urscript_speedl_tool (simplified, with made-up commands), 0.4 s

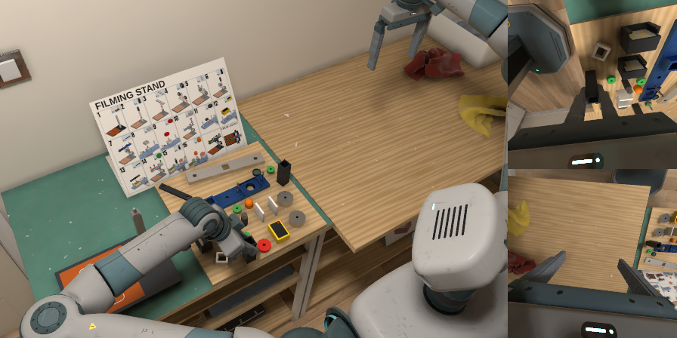R 400 775 1062, 0 100 0, -90 0 -44, 128. L 9 1043 618, 43 87 25, -51 0 86, 27. Camera 1123, 1 76 64, 100 -2 0

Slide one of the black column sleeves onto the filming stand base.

right: speedl(in_tool([0.000, 0.000, 0.000, 0.00, 0.00, 0.00]), a=5)
right: rq_move(0)
left: speedl(in_tool([-0.012, 0.019, -0.096, 0.00, 0.00, 0.00]), a=5)
left: rq_move(255)
